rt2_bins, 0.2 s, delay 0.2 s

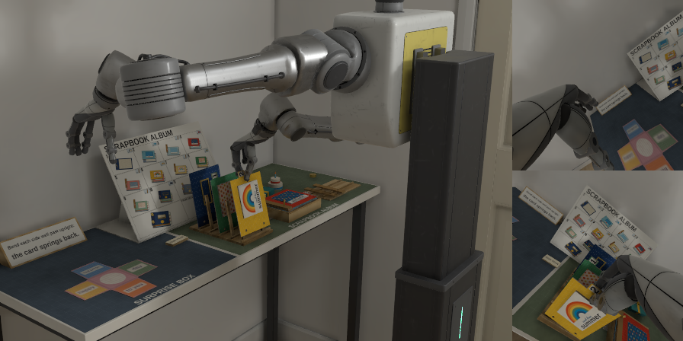R 507 -47 182, -4 0 -100, 100 0 -4, 0, tips 18 46 133, 24 57 135, 7 56 135, -11 44 66. L 574 420 339, 0 0 -100, -100 0 0, 104, tips 9 10 133, 25 -112 135, 6 -113 135, -11 -113 131. Base. Camera -681 1415 766, 59 -75 -29, -79 -62 0

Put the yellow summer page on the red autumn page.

0 133 102 149 129 129 128 255 128 128 128 128 128 128 128 128 128 128 128 127 128 128 128 128 128 128 0 128 128 128 128 128 128 128 128 128 128 128 128 128 128 128
